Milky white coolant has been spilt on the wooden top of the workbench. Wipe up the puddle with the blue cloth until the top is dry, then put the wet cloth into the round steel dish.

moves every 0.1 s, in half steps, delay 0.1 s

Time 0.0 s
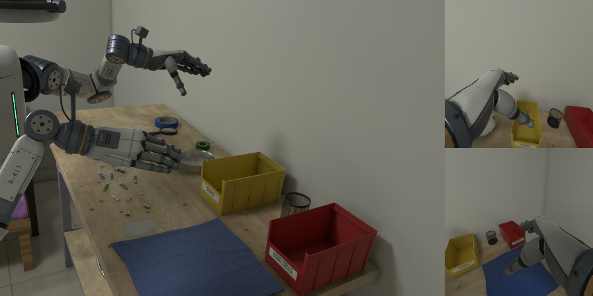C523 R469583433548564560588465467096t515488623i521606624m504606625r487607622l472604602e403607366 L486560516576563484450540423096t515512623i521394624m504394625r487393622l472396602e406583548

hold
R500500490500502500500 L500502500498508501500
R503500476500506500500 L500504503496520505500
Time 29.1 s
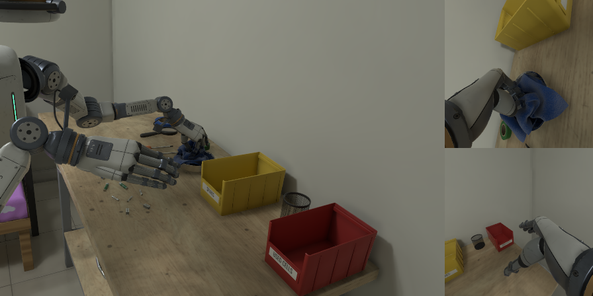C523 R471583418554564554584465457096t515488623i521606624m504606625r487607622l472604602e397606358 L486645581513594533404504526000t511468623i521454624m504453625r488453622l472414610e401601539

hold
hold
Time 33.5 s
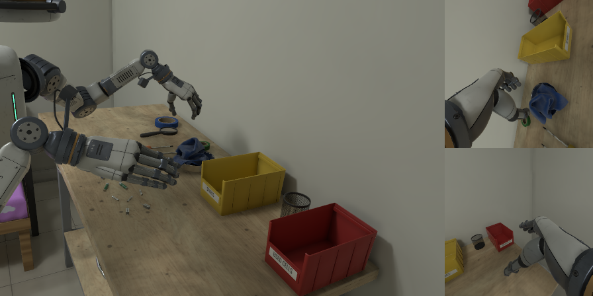C523 R471583418554564554584466457096t515488623i521606624m504606625r487607622l472604602e397606358 L475604570513594532404504526057t515489624i521418625m504417625r487416622l472415609e394594545

hold
hold
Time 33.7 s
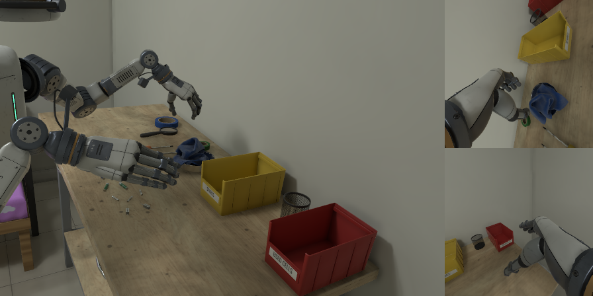C523 R471583418554564554584466457096t515488623i521606624m504606625r487607622l472604602e397606358 L475604570513594532404504526057t515489624i521418625m504417625r487416622l472415609e394594545

hold
hold
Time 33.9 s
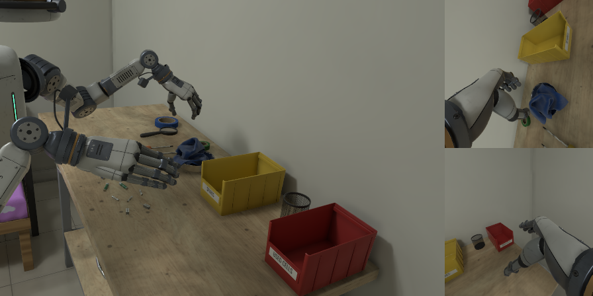C523 R471583418554564554584466457096t515488623i521606624m504606625r487607622l472604602e397606358 L475604570513594532404504526057t515489624i521418625m504417625r487416622l472415609e394594545

hold
hold
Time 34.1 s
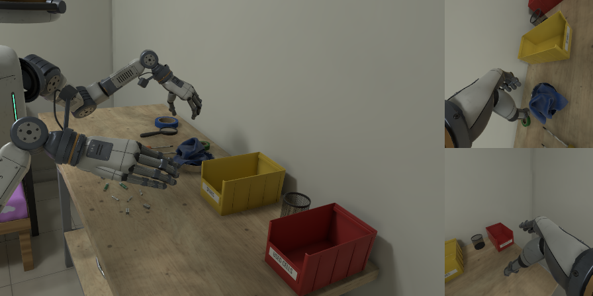C523 R471583418554564554584466457096t515488623i521606624m504606625r487607622l472604602e397606358 L475604570513594532404504526057t515489624i521418625m504417625r487416622l472415609e394594545

hold
hold
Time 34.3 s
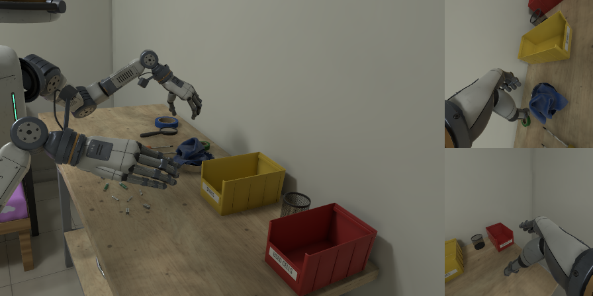C523 R471583418554564554584466457096t515488623i521606624m504606625r487607622l472604602e397606358 L475604570513594532404504526057t515489624i521418625m504417625r487416622l472415609e394594545

hold
hold
